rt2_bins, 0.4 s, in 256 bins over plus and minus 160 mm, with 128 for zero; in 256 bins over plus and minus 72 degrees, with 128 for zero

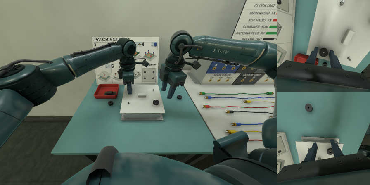R 381 -237 906, 0 0 -100, -100 -1 0, 44. L 488 -83 875, 0 0 -100, -98 19 0, 38. Base. Head -16 42. Camera 110 -23 1193, 71 -21 -67, -28 -96 0

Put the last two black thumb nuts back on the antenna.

0 147 61 126 128 128 137 152 128 128 128 128 128 128 167 128 128 128 128 128
